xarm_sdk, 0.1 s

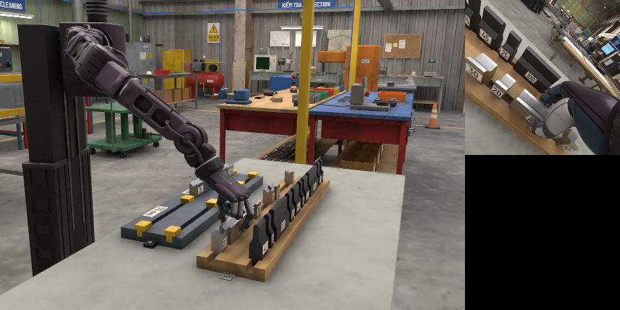R 541 -499 55, 0 1 -100, 96 -28 0, 31, tips 13 17 105, 20 60 106, 5 61 105, -8 34 55, -18 33 50. Base. Camera 626 -1378 404, -10 97 -22, 99 11 2
arm.set_servo_cartesian([540.6, -499.2, 55.0, -179.8, -0.3, 73.7])
arm.set_gripper_position(322)
arm.move_thumb(12.7, 17.3, 104.9)
arm.move_index(20.3, 60.0, 105.6)
arm.move_middle(5.0, 60.9, 105.4)
arm.move_ring(-8.2, 33.7, 55.1)
arm.move_little(-18.1, 33.0, 50.3)
base.move(0.0, 0.0, 0.0)

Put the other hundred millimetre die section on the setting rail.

arm.set_servo_cartesian([540.8, -499.3, 46.1, -179.8, -0.3, 73.7])
arm.set_gripper_position(227)
arm.move_thumb(12.6, 22.2, 104.9)
arm.move_index(20.3, 54.1, 105.6)
arm.move_middle(5.0, 56.0, 105.4)
arm.move_ring(-8.2, 33.8, 54.8)
arm.move_little(-17.3, 32.5, 50.0)
base.move(0.0, -0.2, 0.0)
